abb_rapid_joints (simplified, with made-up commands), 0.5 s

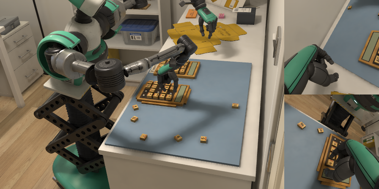R joints 107 29 -91 85 120 -102 -110, 479 -81 98, 13 -2 -99, -97 19 -13, 19, tips 15 23 124, 15 71 125, 6 43 74, -10 41 66, -21 39 59. L joints 105 80 -82 93 105 -65 -23, 557 384 144, -1 0 -100, -82 57 1, 15, tips 15 -26 124, 15 -68 126, 6 -43 74, -10 -41 65, -21 -39 60. Torso joints 156. Base. Camera 803 -1206 844, -31 78 -55, 95 31 -9
T_ROB_R: MoveAbsJ [107.3,29.0,-91.1,84.5,120.4,-101.6,-110.4], v10, fine, tool0;
T_ROB_R: g_MoveTo 18.9;
T_ROB_R: Set_thumb [14.8,23.2,124.0];
T_ROB_R: Set_index [15.2,70.8,125.4];
T_ROB_R: Set_middle [6.2,43.4,74.2];
T_ROB_R: Set_ring [-10.1,40.6,65.8];
T_ROB_R: Set_little [-21.3,39.5,59.5];
T_ROB_L: MoveAbsJ [105.1,79.6,-82.3,93.2,104.7,-65.2,-23.2], v10, fine, tool0;
T_ROB_L: g_MoveTo 15.1;
T_ROB_L: Set_thumb [14.7,-25.8,124.4];
T_ROB_L: Set_index [15.0,-68.3,125.6];
T_ROB_L: Set_middle [6.1,-43.4,74.2];
T_ROB_L: Set_ring [-9.6,-40.7,65.5];
T_ROB_L: Set_little [-21.2,-38.9,59.7];
Set_torso [156.4];
Set_base [0.0,0.0,0.0];

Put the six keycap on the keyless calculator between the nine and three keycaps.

T_ROB_R: MoveAbsJ [106.7,39.8,-93.1,69.5,122.7,-106.0,-116.7], v300, fine, tool0;
T_ROB_R: g_MoveTo 18.6;
T_ROB_R: Set_thumb [14.9,23.1,124.0];
T_ROB_R: Set_index [15.0,70.9,125.4];
T_ROB_R: Set_middle [6.2,43.4,74.3];
T_ROB_R: Set_ring [-10.1,40.5,64.9];
T_ROB_R: Set_little [-21.5,39.4,59.4];
T_ROB_L: MoveAbsJ [105.2,79.6,-82.2,93.1,104.7,-65.3,-23.2], v10, fine, tool0;
T_ROB_L: g_MoveTo 14.8;
T_ROB_L: Set_thumb [14.8,-25.8,124.4];
T_ROB_L: Set_index [14.7,-68.5,125.3];
T_ROB_L: Set_middle [6.0,-43.5,74.3];
T_ROB_L: Set_ring [-9.6,-40.8,65.0];
T_ROB_L: Set_little [-21.0,-39.3,59.6];
